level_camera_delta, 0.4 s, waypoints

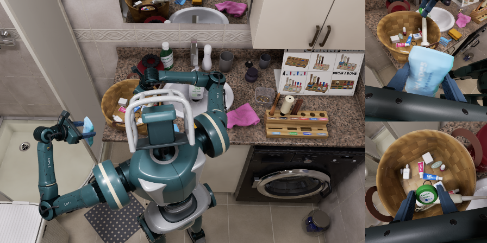R -241 1242 963, -40 89 22, 50 1 87, 44. L -440 1196 735, 60 62 50, 64 0 -77, 61. Base. Camera 2327, -2 84 54, 100 2 0

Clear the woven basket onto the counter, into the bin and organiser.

R552460515524501542497 L500499500500500500498
